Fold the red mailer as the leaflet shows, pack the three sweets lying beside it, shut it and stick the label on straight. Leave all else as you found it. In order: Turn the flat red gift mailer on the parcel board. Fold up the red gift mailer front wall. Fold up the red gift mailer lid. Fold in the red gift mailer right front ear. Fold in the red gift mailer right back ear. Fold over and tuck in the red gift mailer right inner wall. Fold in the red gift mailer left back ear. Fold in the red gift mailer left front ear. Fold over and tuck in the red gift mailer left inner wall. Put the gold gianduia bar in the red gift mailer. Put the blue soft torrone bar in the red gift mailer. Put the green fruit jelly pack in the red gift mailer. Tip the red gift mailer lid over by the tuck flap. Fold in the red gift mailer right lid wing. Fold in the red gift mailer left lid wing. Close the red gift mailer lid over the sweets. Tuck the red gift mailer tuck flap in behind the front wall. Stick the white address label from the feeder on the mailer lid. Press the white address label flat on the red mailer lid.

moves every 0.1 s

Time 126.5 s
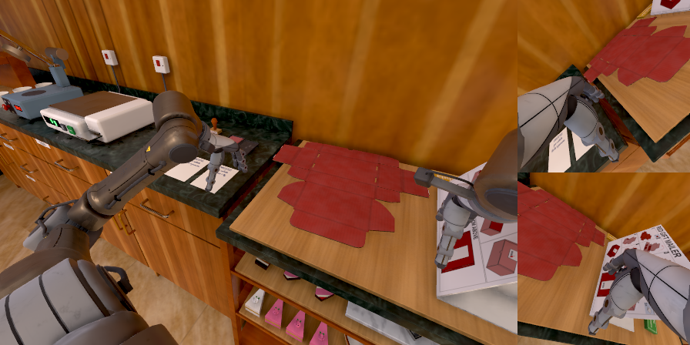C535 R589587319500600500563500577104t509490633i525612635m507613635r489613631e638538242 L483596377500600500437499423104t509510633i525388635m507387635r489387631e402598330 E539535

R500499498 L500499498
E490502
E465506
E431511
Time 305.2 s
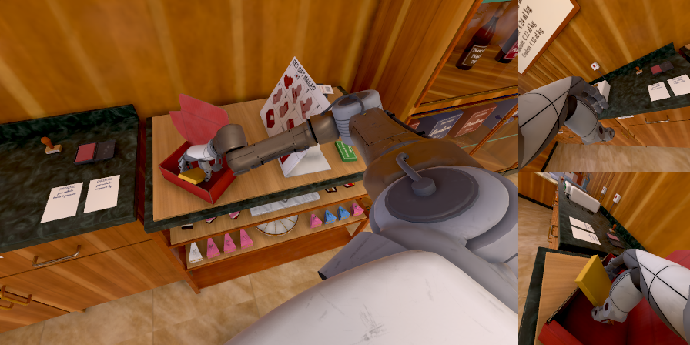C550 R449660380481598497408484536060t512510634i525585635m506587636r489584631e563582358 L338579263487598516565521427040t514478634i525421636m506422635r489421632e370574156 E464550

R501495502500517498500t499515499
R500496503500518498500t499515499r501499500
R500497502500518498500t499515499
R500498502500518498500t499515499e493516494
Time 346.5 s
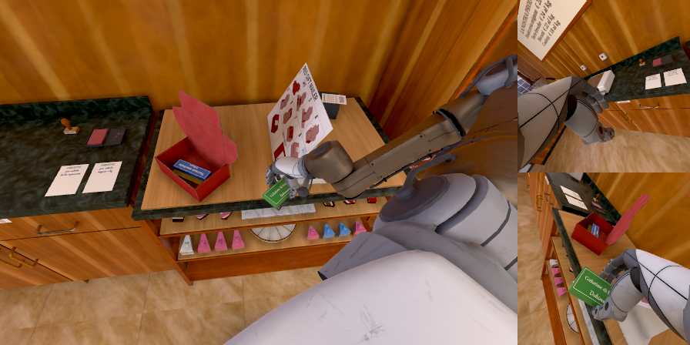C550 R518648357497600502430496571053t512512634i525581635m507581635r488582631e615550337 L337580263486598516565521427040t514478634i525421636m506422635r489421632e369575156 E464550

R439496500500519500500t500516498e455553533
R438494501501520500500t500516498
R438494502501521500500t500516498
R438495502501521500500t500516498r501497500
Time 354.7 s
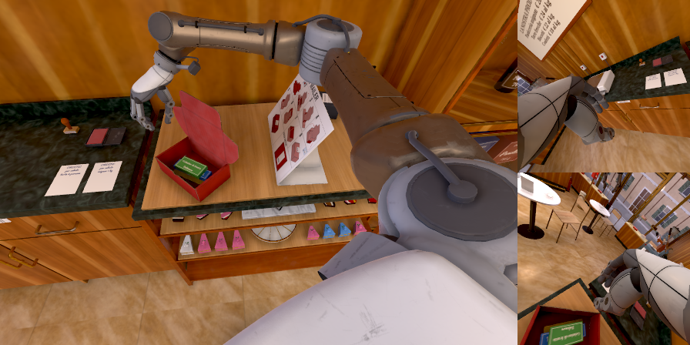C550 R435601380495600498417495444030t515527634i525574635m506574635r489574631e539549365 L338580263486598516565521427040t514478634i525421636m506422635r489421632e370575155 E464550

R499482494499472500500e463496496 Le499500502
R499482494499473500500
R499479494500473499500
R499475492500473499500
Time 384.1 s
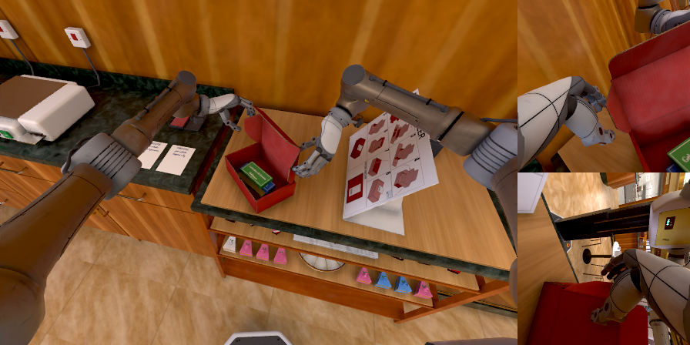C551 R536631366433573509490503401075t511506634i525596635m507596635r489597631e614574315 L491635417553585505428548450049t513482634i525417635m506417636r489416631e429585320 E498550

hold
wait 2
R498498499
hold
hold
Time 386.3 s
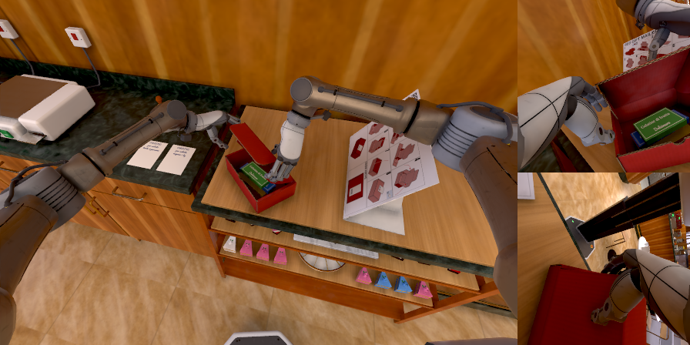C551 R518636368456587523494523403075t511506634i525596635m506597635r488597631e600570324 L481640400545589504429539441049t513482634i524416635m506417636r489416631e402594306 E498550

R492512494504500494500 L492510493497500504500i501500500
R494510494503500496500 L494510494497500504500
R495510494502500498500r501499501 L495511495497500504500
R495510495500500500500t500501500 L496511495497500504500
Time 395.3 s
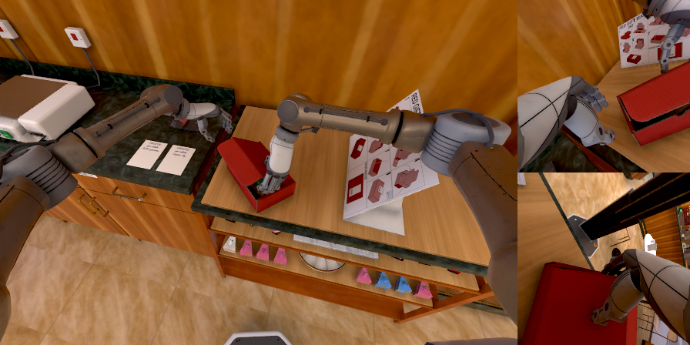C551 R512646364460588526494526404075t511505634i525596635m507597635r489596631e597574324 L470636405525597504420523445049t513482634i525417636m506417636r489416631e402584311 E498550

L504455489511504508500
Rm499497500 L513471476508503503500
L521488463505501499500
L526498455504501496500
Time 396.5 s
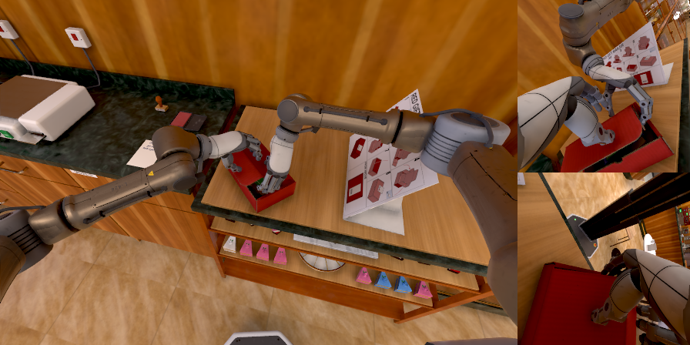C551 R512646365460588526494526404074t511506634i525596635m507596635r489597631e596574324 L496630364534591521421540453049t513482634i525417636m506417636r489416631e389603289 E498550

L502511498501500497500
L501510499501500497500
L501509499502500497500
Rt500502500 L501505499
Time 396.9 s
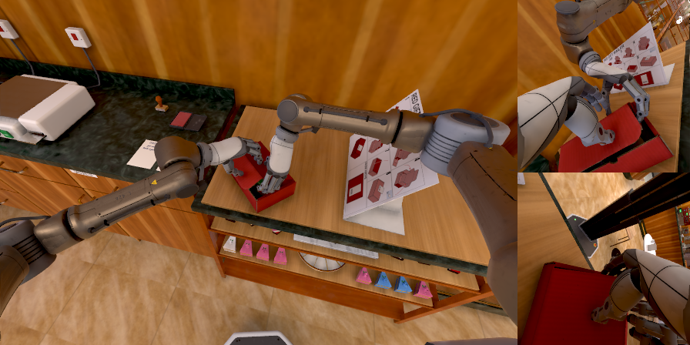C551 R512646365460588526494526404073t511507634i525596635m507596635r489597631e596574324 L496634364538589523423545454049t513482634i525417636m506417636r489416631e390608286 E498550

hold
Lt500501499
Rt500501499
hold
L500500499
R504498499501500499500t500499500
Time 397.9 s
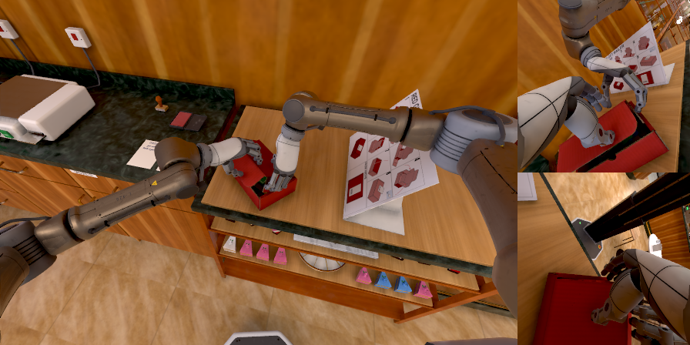C551 R518645366465589529495529404073t511506634i525596635m506594635r489598631e600572324 L496635364539589524424545454049t513482634i525417636m506417636r489416631e390608286 E498550

R528509503500500501500m500501500
R531515504498500503500m500502500
R534520504497500505500
R528521503497500506500
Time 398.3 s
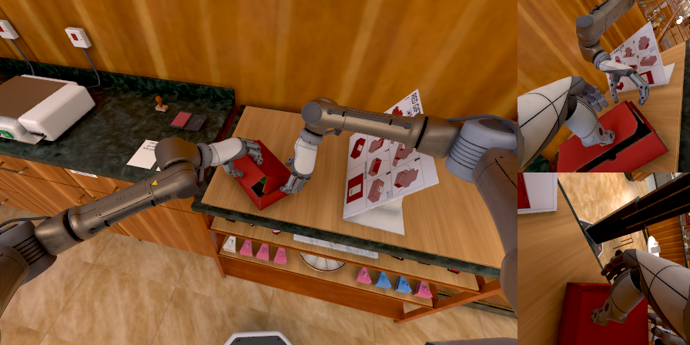C551 R530651368461588527494526404073t511506634i525596635m506596635r489597631e606574320 L496635364539589524424545454049t513482634i525417636m506417636r489416631e390608286 E498550

R517522500496500506500
R506522499496500506500
R500522498497500506500
R498516497498500505500
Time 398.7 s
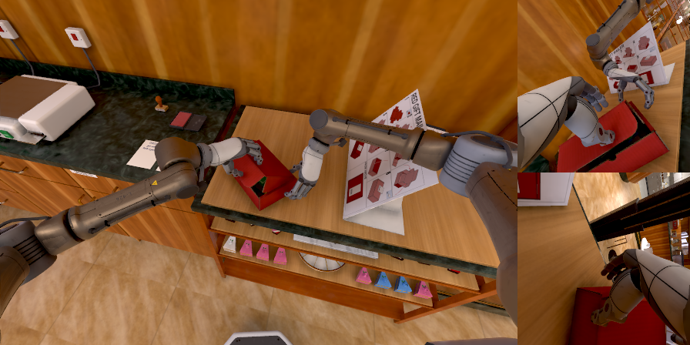C551 R534661368452585521491520402076t511504633i525596635m506596635r489597631e606581317 L496635364539589524424545454049t513482634i525417636m506417636r489416631e390608286 E498550

R498508497
hold
Rt500503501
Rt501504501
R499500500 L500500499
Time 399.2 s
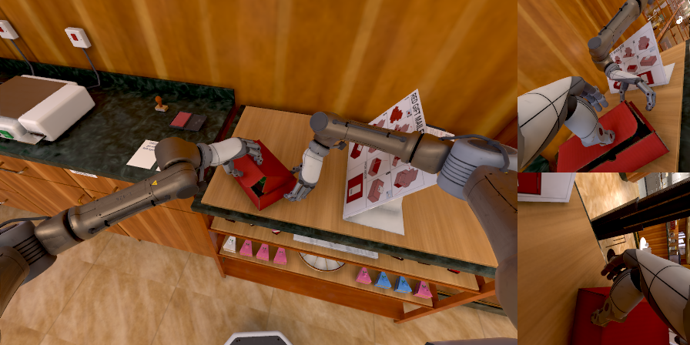C551 R534662367451584521491519402076t511504634i525596635m506596635r489597631e606583316 L496635364539589524424545454050t513483634i525417636m506417636r489416631e390608286 E498550

R498501503499497499500t501505501 L500501500500498500500t500499499
R498501504499496499500 L501502501500497499500
R498501504500497500500 L502504501501498498500
R499500502 L503505501503499496500
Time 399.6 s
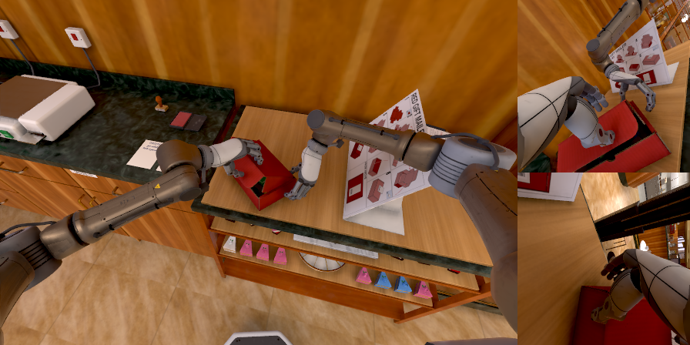C551 R534663369450585519495518402072t511508635i525596635m506596635r489597631e603583318 L497636365540588526426547452050t513483634i525417636m506417636r489416631e392611284 E498550

Rt500501499 L504506501504499494500
R499499499 L504508502505499492500t500498500
Rt500500499 L505508502507500490500
Rt500499500 L505508502507500490500
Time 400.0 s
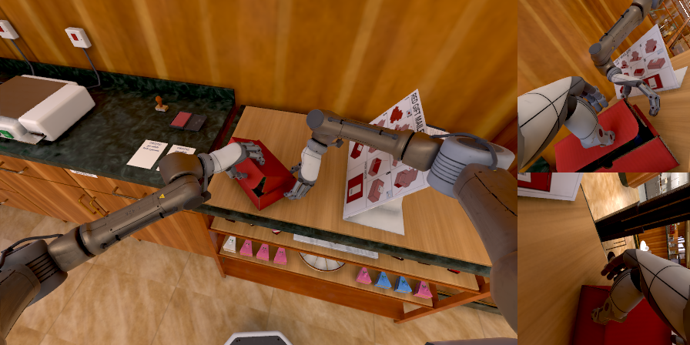C551 R533663370450585519495518402072t512508634i525596635m506596635r489597631e602584318 L499639367550580533432559456050t513483634i525417636m506417636r489416631e394616280 E498550

R500499499500499500500 L506507503506500490500
Rt500499500 L506507503505500492500t500497501
Rt500499500 L506507503505500493500
L506506502504500494500t500497501
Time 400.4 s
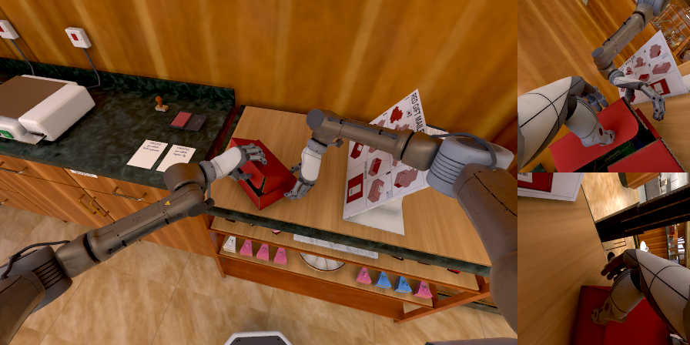C551 R534663370450585518495518402073t511506634i525596635m506596635r489597631e602584318 L502642368558572538440569461049t513482634i525417636m506417636r489416631e396619278 E498550

L504506501503500496500
Rt500499500 L502506500502500497500
L501507499502500498500t500498500
L499508498
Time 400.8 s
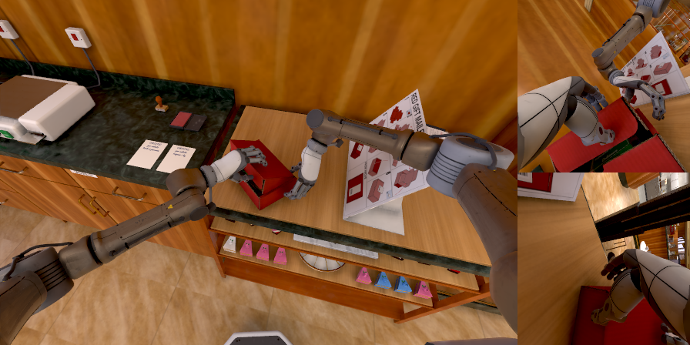C551 R534663370450585518495518402074t511506634i525596635m506596635r489597631e602584318 L502644368560569540442572463048t513481635i525417636m506417636r489416631e396619277 E498550

L498508497501500499500t500498499
L497508497500500500500
L497507497498500502500t500500499
L498505497496500505500
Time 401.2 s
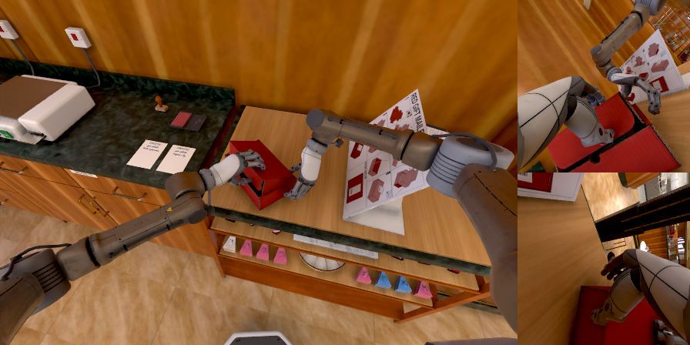C551 R534663370450585518495518402074t511506634i525596635m506596635r489597631e602584318 L500648368559571539441571461048t514481634i525417636m506417636r489416631e395619277 E498550

L500504498494500509500t500501500
L502503499492500513500
L504501501490500516500
Rt500500501 L503500501491500514500
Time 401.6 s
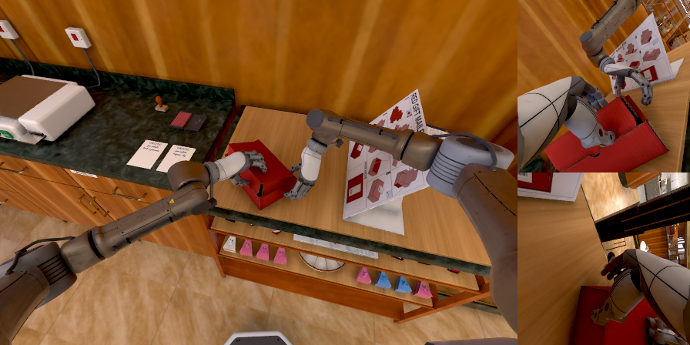C551 R534663370450585518495518402074t511506634i525596635m506596635r489597631e602584318 L501649367546583531430556455052t513484634i525416636m506416636r489416631e397618280 E498550

L502500501495500508500
Lt500497500i499501499
Lm500501499
hold
R499499499t500500499 L497502498499500501500t500497500i500501500
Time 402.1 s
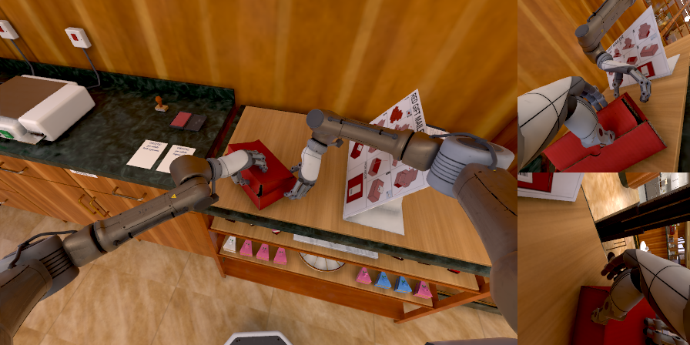C551 R534663370450585518495518402074t511505635i525596635m506596635r489597631e602584318 L501650368540587527427549452051t513483634i524416635m506415635r489416631e398617283 E498550

R499499500 L492503497499500502500m500501500r500501500
L489505496498500503500t500493499i500504500m500503500r500504500
R499499500 L489506496497499504500t500494499m500503500
R499499500 L491506496497499505500t500494500i500504500r500504500
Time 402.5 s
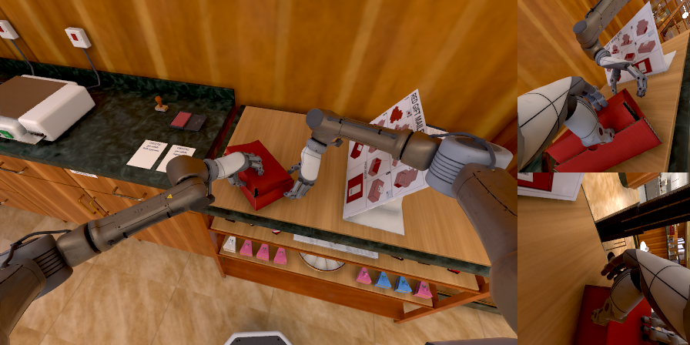C551 R533663370450585518496518402074t511506634i525596635m506596635r489597631e601584319 L497652366537590524425544451046t514478633i525417635m507415635r489419631e396615282 E498550

L493506496497500505500t500496500
L495507497496500505500t500497500i500504500m500504500r500502500
L497508497496500505500t499501500i500503500r500502500
L497508497497500505500t499502500i500501500
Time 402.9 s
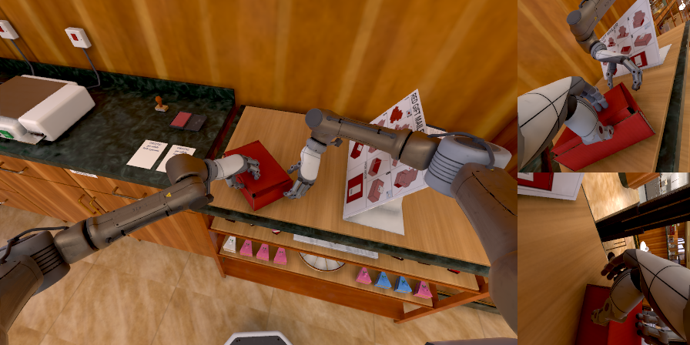C551 R533663370450585518496518402074t511505634i525596635m506596635r489597631e601584319 L494655365530593520422536449040t515474633i525420635m507416635r489422631e395614284 E498550

L498509497497500505500t499501500i500502500m500504500r500503500
L498506498t499506501i500498500m500502500r500495500
Lt499507501i500496501m500499500r500492500
L500500499i500496500
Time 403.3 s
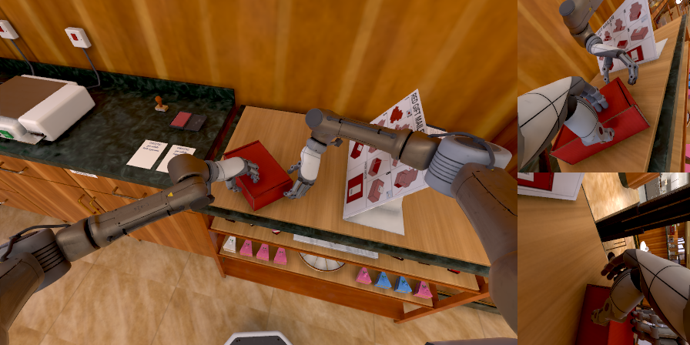C551 R533663370450585518496518402074t511505634i525596635m506596635r489597631e601584319 L493657365526595517421531448046t514480634i525418636m507417636r489419631e395613284 E498550

Lr500497500
hold
R504488500e502491503 L499492498
R511469500e512480502 L496478496
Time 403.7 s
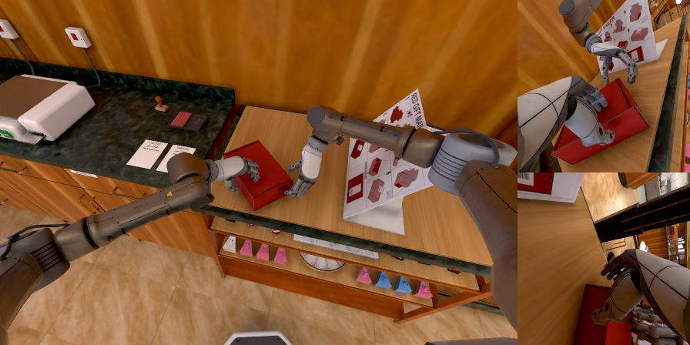C551 R534660370450585518495518402074t511505634i525596635m506596635r489597631e602582319 L493655364526595517421531448049t513482634i525416635m507416635r489416631e395613284 E498550

R513452500e517474501 L491468493
R508445499500499500500e514472502 L486466489
R503457498 L482469486
R499478498 L479471485
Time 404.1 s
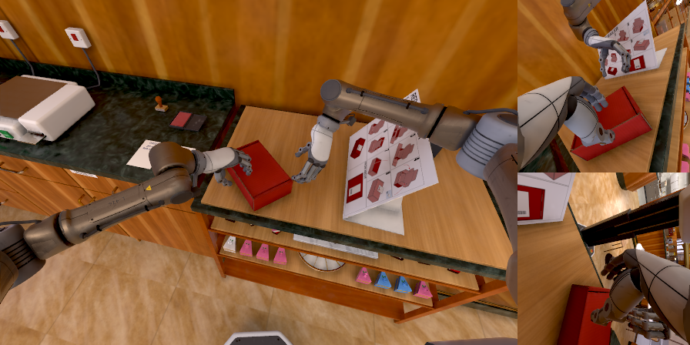C551 R538642371450585518496519402074t511505634i525596635m506596635r489597631e609571319 L488643361526595518421531448049t513482634i525416635m507416635r489416631e386607283 E498550

R499495500500500500500 L482478488
R499500500 L491489494
hold
hold
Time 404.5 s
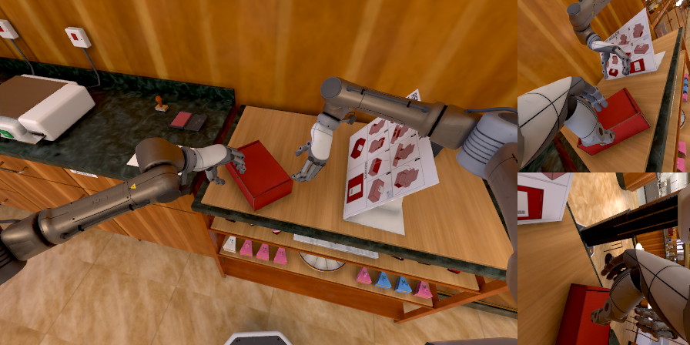C551 R537641371450585518496519402074t511505634i525596635m506596635r489597631e610570319 L483638358526595517421531448049t513482634i525416635m507416635r489416631e382603281 E498550

hold
hold
hold
R500499498
hold
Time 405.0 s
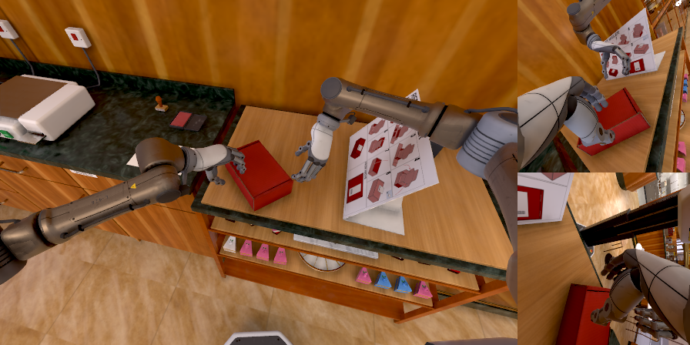C551 R537641371450585518496519402074t511505634i525596635m506596635r489597631e610570319 L483637358526595517421531448049t513482634i525416635m507416635r489416631e381603282 E498550

hold
B500499501
R500499498 B500492508
B501480521
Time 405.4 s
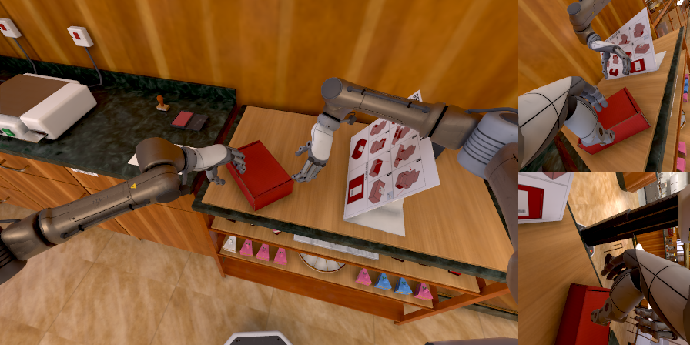C551 R538641370450585518496519402074t511505634i525596635m506596635r489597631e611570319 L484638358526595517421531448049t513482634i525416635m507416635r489416631e382603282 E498550

L502499498500500501500 B502466537
B503454549
B503446557
B504441563
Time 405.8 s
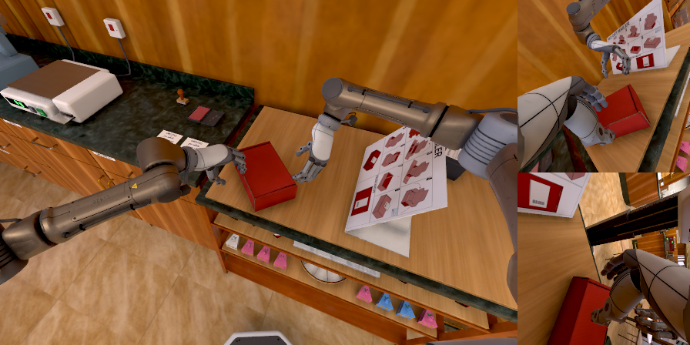C551 R538641371450585518496519402074t511505634i525596635m506596635r489597631e610570316 L484637358525595517421531448049t513482634i525416635m507416635r489416631e380603285 E498550

B504441564
B504444561
B503451553
B502462541
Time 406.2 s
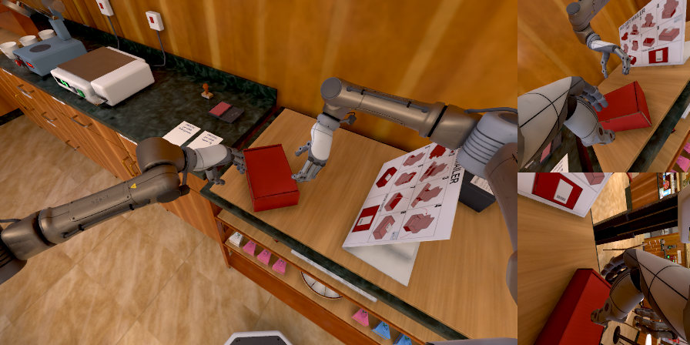C551 R537641371450585518496519402074t511505634i525596635m506596635r489597631e609570319 L483638358525595517421531448049t513482634i525416635m507416635r489416631e381603282 E498550

B501474528
B501489512
hold
hold
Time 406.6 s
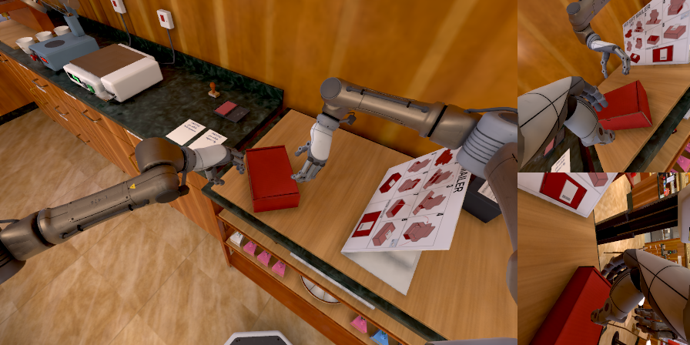C551 R537641370450585518496519402074t511505634i525596635m506596635r489597631e609570319 L483638358525595517421531448049t513482634i525416635m507416635r489416631e381602281 E498550

hold
L502499499
hold
hold
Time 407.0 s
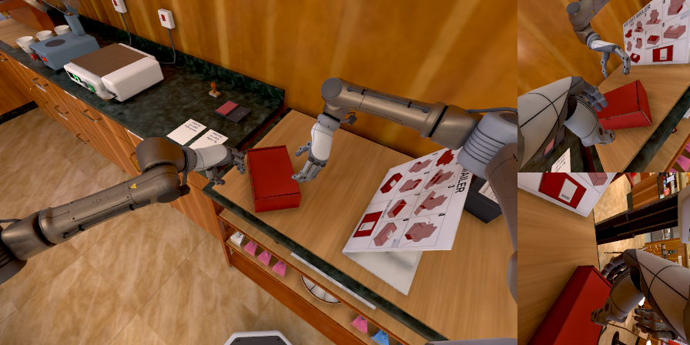C551 R538641370450585518496519402074t511505634i525596635m506596635r489597631e610570319 L483638358526595517421531448049t513482634i525416635m507416635r489416631e382603282 E498550

hold
hold
E499500
E484500
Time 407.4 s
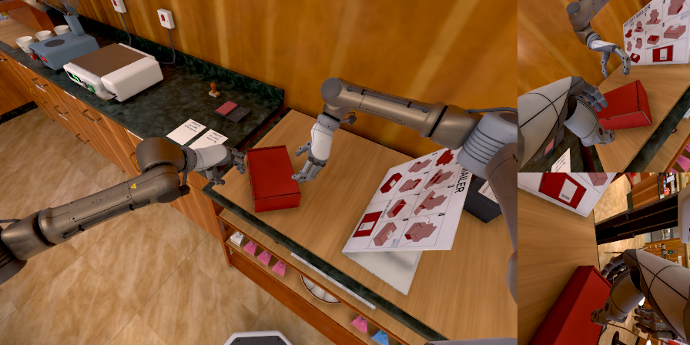C551 R537641371450585518496519402074t511505634i525596635m506596635r489597631e610570319 L483638358525595517421531447049t513482634i525416635m507416635r489416631e382603281 E498550

E455499
E421497
E396496
E389495
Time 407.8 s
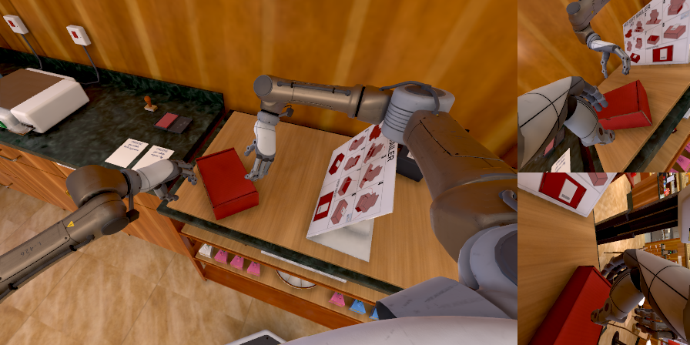C550 R489641373447585501528519406074t511505634i525596635m506596635r489597631e575571348 L442638344518595525442531425049t513482634i525416635m507416635r489416631e371603239 E479550

E403496
E435497
hold
hold
